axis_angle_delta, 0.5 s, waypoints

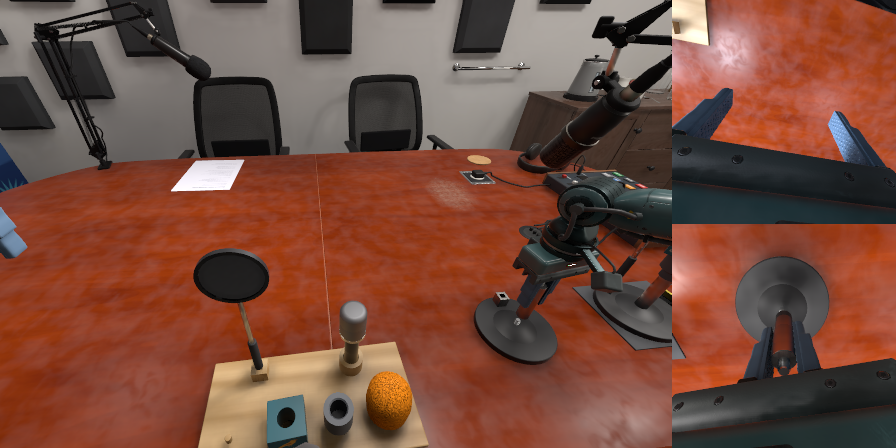R 435 -400 103, 0 1 -100, -16 99 1, 21. L 402 399 314, 0 0 -100, 0 100 0, 110. Base. Camera 117 -8 525, 81 -7 -58, -9 -100 0

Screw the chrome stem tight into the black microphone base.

right position: 0.3 -0.1 -0.7; rotation: -0.93 -0.36 0.11 0.2; gripper: 0.0
left position: 0.0 0.0 0.0
base: 0.0 0.0 0.0
